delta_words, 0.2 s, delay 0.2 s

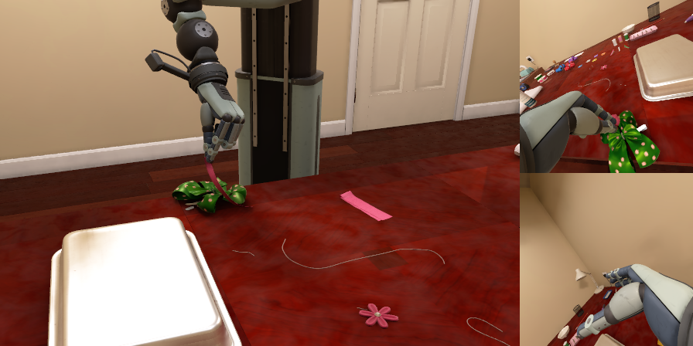R -279 -34 834, 56 6 -83, -82 -8 -56, 81, tips 13 -10 103, 18 89 104, 3 90 105, -11 90 102. L -79 317 803, -23 93 -28, -77 0 64, 0, tips 8 -35 105, 15 -42 105, 6 -38 53, -9 -36 47. Camera 395, 0 40 92, 100 0 0

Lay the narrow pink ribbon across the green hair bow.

R right 0 tipaway 0 L left 22 down 23 away 10 tipaway 0t507477492i503519491m500500500r500501500
